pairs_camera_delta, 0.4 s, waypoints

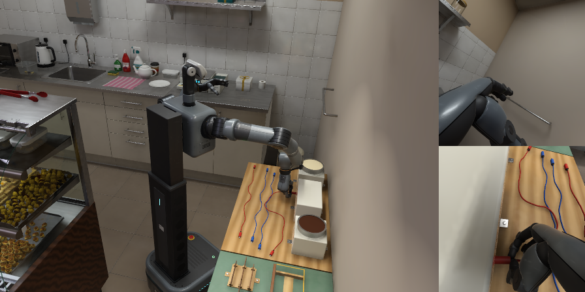R 413 275 2013, 45 62 64, -53 77 -37, 0, tips 16 39 107, 25 55 110, 6 45 63, -14 43 57. L 16 -391 2326, 85 45 -28, -53 72 -44, 96, tips 17 13 122, 29 -106 123, 6 -107 125, -18 -107 121. Base. Camera 1254, 3 -87 -49

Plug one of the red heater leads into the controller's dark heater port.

R: position x=-3 y=+0 z=+1 rotation rx=+0.1 ry=-0.3 rz=-0.9 grip=+1 thumb thumb_x=+2 thumb_y=+4 thumb_z=-2 index index_x=-1 index_y=-8 index_z=-5 middle middle_x=+0 middle_y=+0 middle_z=+0 ring ring_x=+0 ring_y=+0 ring_z=+1 | L: position x=+3 y=+1 z=+0 rotation rx=+0.0 ry=+0.0 rz=+0.1 | base forward=+0 left=+0 turn_left=+0.0
